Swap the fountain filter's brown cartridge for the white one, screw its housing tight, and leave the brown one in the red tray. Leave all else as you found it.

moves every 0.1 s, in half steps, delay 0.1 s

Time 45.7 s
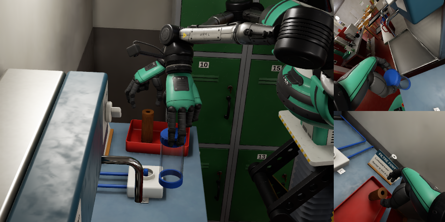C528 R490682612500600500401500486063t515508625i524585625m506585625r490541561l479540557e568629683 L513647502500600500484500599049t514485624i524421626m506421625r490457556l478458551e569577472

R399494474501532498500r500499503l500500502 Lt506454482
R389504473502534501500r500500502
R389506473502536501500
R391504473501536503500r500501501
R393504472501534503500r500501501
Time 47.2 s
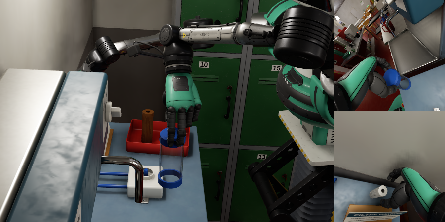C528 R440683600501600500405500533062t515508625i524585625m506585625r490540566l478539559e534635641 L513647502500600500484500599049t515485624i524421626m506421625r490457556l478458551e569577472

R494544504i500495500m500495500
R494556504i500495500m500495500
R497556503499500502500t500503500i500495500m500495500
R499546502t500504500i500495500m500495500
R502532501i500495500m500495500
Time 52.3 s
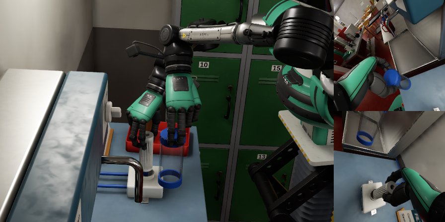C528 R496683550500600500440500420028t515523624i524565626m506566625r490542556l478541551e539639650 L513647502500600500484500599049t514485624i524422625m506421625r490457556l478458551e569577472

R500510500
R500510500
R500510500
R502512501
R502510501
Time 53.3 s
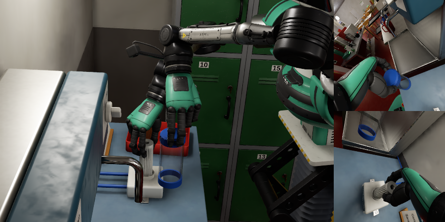C528 R496689550500600500440500420028t515523624i524565626m506566625r490542556l478541551e539641650 L513647502500600500484500599049t514485624i524421625m506421625r490457556l478458551e569577472

R500498500
hold
hold
hold
hold
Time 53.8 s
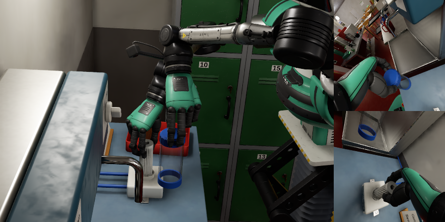C528 R496689550500600500440500420028t515522624i524565626m506566625r490542556l478541551e539641650 L513647502500600500484500599049t515485624i524421625m506421625r490457556l478458551e569577472

hold
R502500501500502500500t500513497i499494498m500494498r500501500
R500500500500504500500t500504500i500498500m500498500r500501500
R500500500500504500500t500499500i500501500m500501500r500499500
R502500501500504500500t500499500i500502500m500501500r500499500
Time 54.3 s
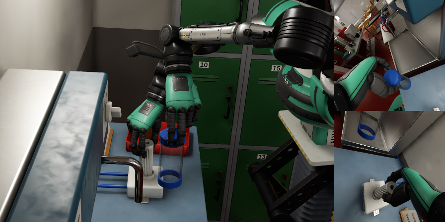C528 R496689550500600500438500421029t515521625i524565626m506566626r490543556l478541551e539641649 L513647502500600500484500599049t515485624i524421625m506421625r490457556l478458551e569577472

R502500501500504500500t500499500i500502500m500502500
R500496500500504500500t500498500i500503500m500503500
R500480500t500494500i500508500m500508500r500500502l500499501
R500460500t500490500i500514500m500512500r500500504l500499503
R499438502t500487500i500516500m500515500r500499503
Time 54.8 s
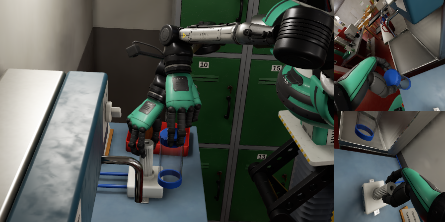C528 R496686550500600500436500423040t515517625i524572626m506573626r490542557l478541552e539640650 L513647502500600500484500599049t515485624i524421625m506421625r490457556l478458551e569577472

R501426509500502500500t500492500r500499506l501499505
R502434543500512500500t500497500
R504452582500522500500r500499504l500500503 L501498504
R507472610501528498500r500500502l500500502 L493498527500494500500
R508484625501530498500r500500502l500500502 L486498554500486500500
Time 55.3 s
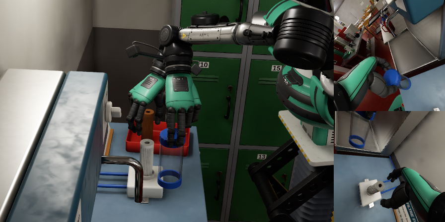C528 R497672559499600500430499429063t515507625i524585626m506585625r490540564l479540557e541634657 L513647502500600500484499599049t515485624i524421625m506421625r490457556l478458551e569577472

R508492632501532498500 L476498583500480500500
R508492632501534498500 L470498602499476502500
R507490629503534499500 L468498612501474503500e450516603
R507492629503532499500 L468498612501472503500e457522608
R509492630501532498500 L467498609501472503500e463534610
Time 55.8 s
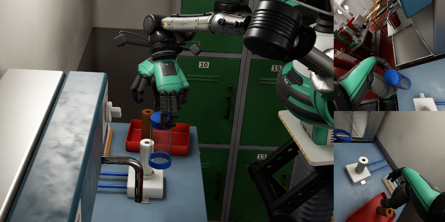C528 R499668593500600500412500453063t515508625i524585626m506585625r490540566l478540559e561628679 L506647524499600500466500594049t515485624i524421625m506421625r490457556l478458551e557580492

R508490625501532498500 L468498605501474503500t504454483e468548605
R507492604501528498500 L474500590502478501500e484542596
R505494578502520501500 L480500565502484501500e498526582
R503496541502510501500 L488498534501492503500e505508548
Le504500514
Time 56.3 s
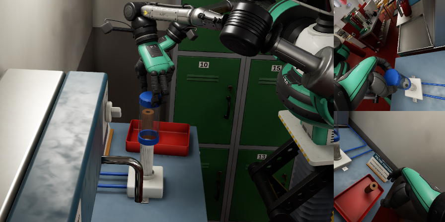C528 R500666623500600500403500477063t515508625i524585626m506585625r490540566l478540559e584620690 L498647550499600500446499584049t515485624i524421625m506421625r490457556l478458551e550590520

hold
hold
L500498500
hold
L501498503
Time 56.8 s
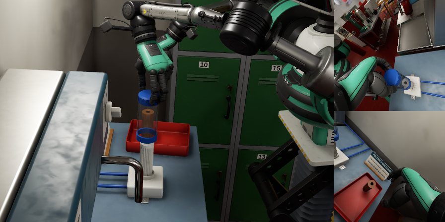C528 R500666624500600500402500479063t515508625i524585626m506585625r490540566l478540559e585620690 L498647551498600501445498584049t515485624i524421625m506421625r490457556l478458551e550590522

hold
L500498500
hold
hold
hold
L503508499
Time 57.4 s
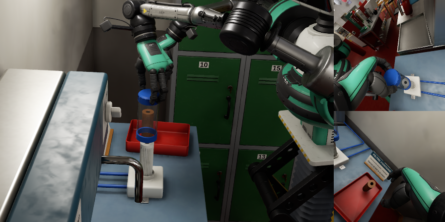C528 R500666624500600500402500479063t515508625i524585626m506585625r490540566l478540559e585620690 L498647551498600501445498584049t515485624i524421625m506421625r490457556l478458551e550590522

L504520495501498498500
L504534495499492497500e488524492
L503544499498486499500e485534493
L500558500500486500500e489534496
L500572500502488501500e492524510
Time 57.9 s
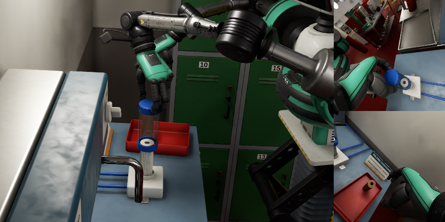C528 R500666624500600500402500479063t515508625i524585626m506585625r490540566l478540559e585619690 L498655551499600500440499580049t515485624i524421625m506421625r490457556l478458551e548594521

L502578501500490500500e499518523
L500572500499492502500e499516527
L500558500e498518518
L501540498e496516507
L503524499500502500500
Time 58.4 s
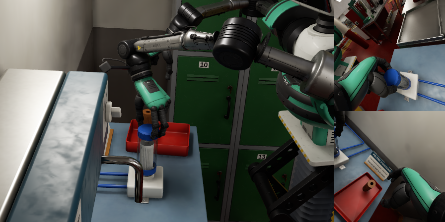C528 R501666624500600500402500479063t515508625i524585626m506585625r490540566l478540559e585620690 L498675551499600500434499575049t515485624i524421625m506421625r490457556l478458551e547601525

L500512500500504500500
L504512501501508498500t502452482i496526493m501521494
L504514501503516499500e496504486
L504514499501536498500e494500473
L504514499501560498500e492498461
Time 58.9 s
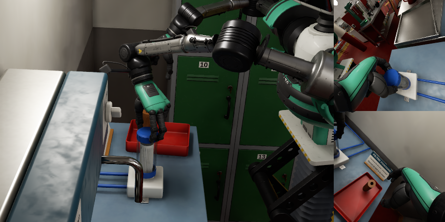C528 R501666624500600500402500479063t515508625i524585626m506585625r490540566l478540559e585619690 L498676551499600500445499584049t515487624i523423625m506422625r490457556l478458551e546601523

L504516499501584498500t504452483i498524495m499522493e491498444
L504516499501602498500e490506425
L503514499501610498500e495500422
L501514498501610498500
L501514498501610498500
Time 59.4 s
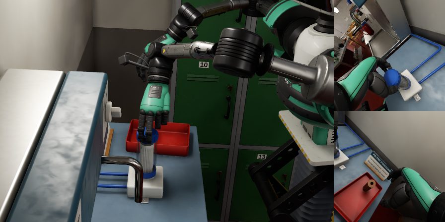C528 R501666624500600500402500479063t515508625i524585626m506585625r490540566l478540559e585620690 L498676551499600501522499598048t517486624i525423625m504423625r490457556l478458551e545600509

L501514498501612498500e512492413
L501514498501612498500
L501514498501610498500
L501514498499610497500e530498413
L501514498499610497500e532504418
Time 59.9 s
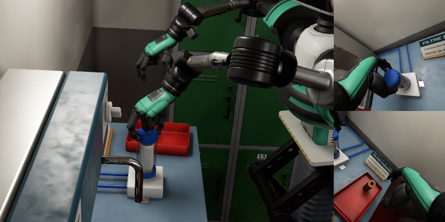C528 R501666624500600500402500479063t515508625i524585626m506585625r490540566l478540559e585620690 L497676551500600501594499533048t516486624i524423625m504423625r490457556l478458551e550596487

L500514500501608498500e531512428
L500514500501606498500e527518439
L501514498501594498500e520514458
L498514499501578498500
L498514499501570498500
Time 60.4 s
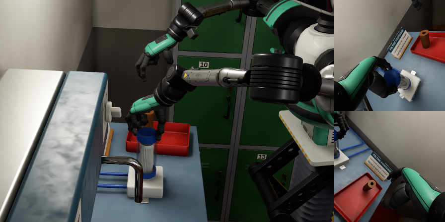C528 R501666624500600500402500479063t515508625i524585626m506585625r490540566l478540559e585620690 L497676551501600500580499440048t516486624i524423625m504423625r490457556l478458551e558598469

L497512501500570500500e498566476
L497512501500572500500e493596478
L497512503501574498500e487604496
L497514503499584497500e478598520
L499514504498598499500
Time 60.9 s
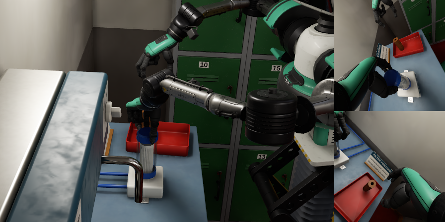C528 R501666624500600501402500479063t515508625i524585626m506585625r490540566l478540559e585620690 L497676551501600499532499405048t517487624i524423625m504423625r490457556l478458551e557614465

L499514504498608499500
L499512504499612497500
L501512504499612497500e458512606
L501512504500612500500e461498616
L501512504498612499500e473494622
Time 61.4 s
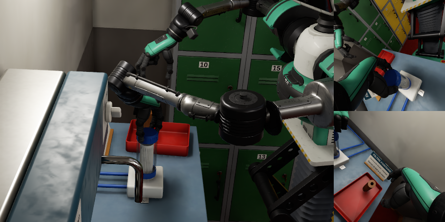C528 R501666624500600501402500479063t515508625i524585626m506585625r490540566l478540559e585620690 L498676551500600499438499421048t518487624i524423625m504423625r490457556l478458551e547625484

L503512505498610499500e482494623
L503510505498596499500
L501510504498578499500
L501510504498550499500
hold
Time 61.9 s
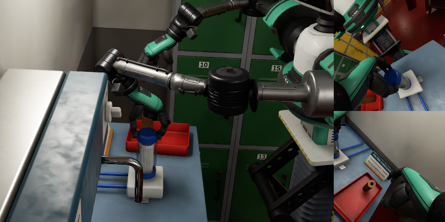C528 R501666624500600501402500479063t515508625i524585626m506585625r490540566l478540559e585620690 L498676551499600499400499494048t519487624i525423625m504424625r490457556l478458551e543623511

hold
L498500499500500500500
hold
hold
hold
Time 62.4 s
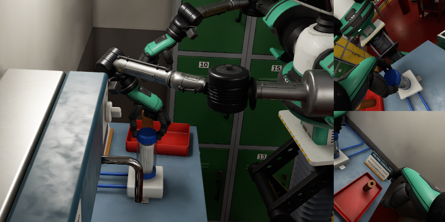C528 R501666624500600500402500479063t515508625i524585626m506585625r490540566l478540559e585620690 L498676551500600499400500497048t518486624i524423625m504423625r490457556l478458551e543623513

hold
L500498500500500500500
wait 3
L501506503t501470493i498515497m501514496
L503510505501498503500t500495500i500503500m500503500
L503510505t500501500i500499500m500499500
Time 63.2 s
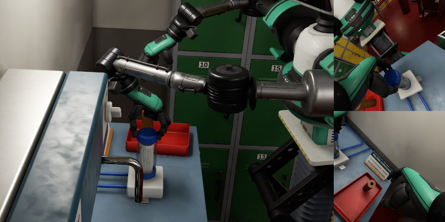C528 R501666624500600500402500479063t515508625i524585626m506585625r490540566l478540559e585619690 L498676551500600499400500497049t518487624i524423625m504423625r490457556l478458551e543623513

L501510504500492500500t500501500i500498500m500498500
L499508504500474500500t499500500i499497500m500497500
L499504502500450500500t499501500i500497500m500497500
L501502498500422500500t499506499i499493500m500493500r500501502l500501502e504508419
L501502496502398501500t498508499i499491500m501490500r500503504l500501503
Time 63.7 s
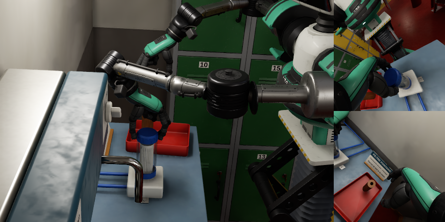C528 R500666625500600500402500479063t515508625i524585626m506585625r490540566l478540559e585620690 L498677552499600499403499477056t517490624i524419625m504420625r490457556l478458551e543624508

L501500496502386501500t498505500i499495500m501493500r500502506l501502506
L501498496502384501500t498500500m502498500r500501504l500501504e536506375
L501498498502384501500t499497501i500501500l500500503
L500498500502386501500r500500502l500500502
L502500501502392501500e545476416
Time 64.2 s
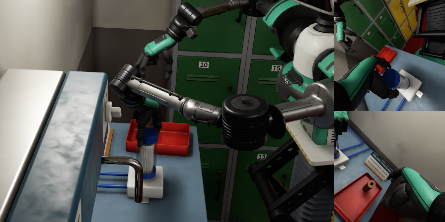C528 R500666624500600500402500479063t515508625i524585626m506585625r490540566l478540559e585619690 L498678551501600497478498403067t515495624i524413626m506412625r490460562l478460557e552626473

L503498499502400501500t500499500r500500502
L501498498502408501500r500500502l501500501
L500498500501414503500r500500502
L502498501501416503500
L502498501502416501500r500500501l500501501
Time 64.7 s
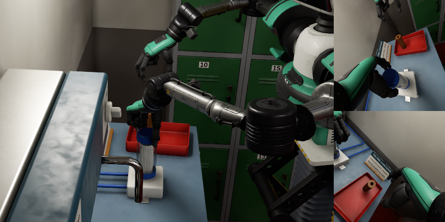C528 R501666624500600500402500479063t515508625i524585626m506585625r490540566l478540559e585620690 L498678551502600499555498416066t515494625i524413626m506413625r490460565l479460559e558618464

L500500500500414500500
L500500500500408500500
L500500500498398499500
L498500499498390499500
L497500501497386501500e454502586
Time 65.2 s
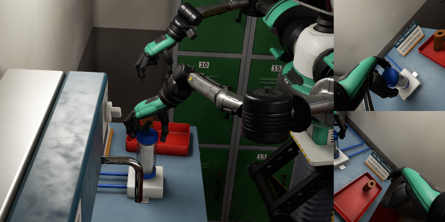C528 R501666624500600500402500479063t515508625i524585626m506585625r490540566l478540559e585620690 L498678551502600502600498495066t515494625i524413626m507413625r490460566l478461560e553615472

L499500502497384501500
L500500500496384499500e462512599
L501500498497384497500e470516600
L503500499497384497500e479490600
L504500499496384499500e487464601
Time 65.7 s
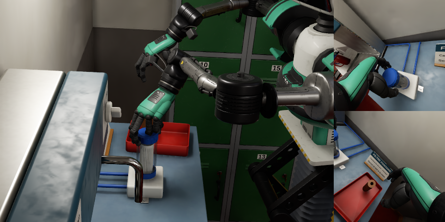C528 R501666624500600500402500479063t515508625i524585626m506585625r490540566l478540559e585620690 L497678551500600502561498579066t515494625i524413626m507413625r490460566l478461560e545618491

L502498501498384499500e493480590
L499496502500394500500
L502498501499422497500e501516547
L503500499499448497500e502504532
L501500498501460498500e502494524
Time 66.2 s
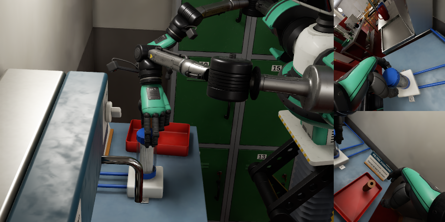C528 R500666624500600500402500479063t515508625i524585626m506585625r490540566l478540559e585619690 L498678551499600500466499594066t515494625i524413626m507413625r490460566l478461560e543615513

L503502499501462498500e506466532
L502500501501462498500e515432556
L498496499500460500500e521436564
L496494499499472502500e517464544
hold
